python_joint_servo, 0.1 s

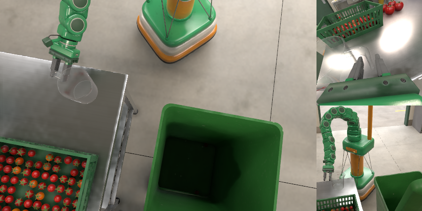R joints -25 14 30 28 -27 -9 146, 786 220 83, 75 44 -49, 48 -88 -6, 36. Camera 630 661 983, -10 -14 -98, -82 57 0
arm.servo_j([-0.443, 0.238, 0.518, 0.493, -0.470, -0.162, 2.546])
arm.gripper.move(0.036)

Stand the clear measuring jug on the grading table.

arm.servo_j([-0.369, 0.224, 0.492, 0.519, -0.432, -0.168, 2.504])
